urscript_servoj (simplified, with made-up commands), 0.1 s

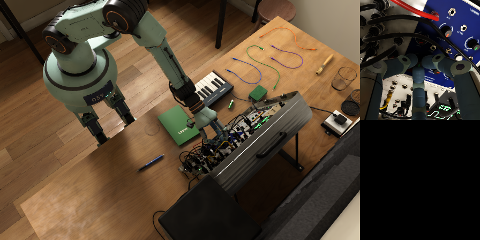R joints -25 45 106 36 -41 -102, 634 211 152, 86 1 -50, 5 100 9, 7, tips 0 -13 145, 8 7 144, -11 4 145. Torso joints 292. Base. Camera 880 -187 1099, -39 31 -87, 66 75 -3
servoj([-0.4384, 0.7915, 1.8464, 0.6219, -0.7213, -1.7806])
rq_move(242)
set_thumb([0.000, -0.013, 0.145])
set_index([0.008, 0.007, 0.144])
set_middle([-0.011, 0.004, 0.145])
set_torso([0.292])
set_base([0.000, 0.000, 0.0000])

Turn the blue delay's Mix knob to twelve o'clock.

servoj([-0.4382, 0.7934, 1.8437, 0.6228, -0.7195, -1.7766])
set_thumb([0.000, -0.014, 0.145])
set_index([0.010, 0.006, 0.145])
set_middle([-0.010, 0.006, 0.145])
set_base([0.000, 0.000, 0.0001])
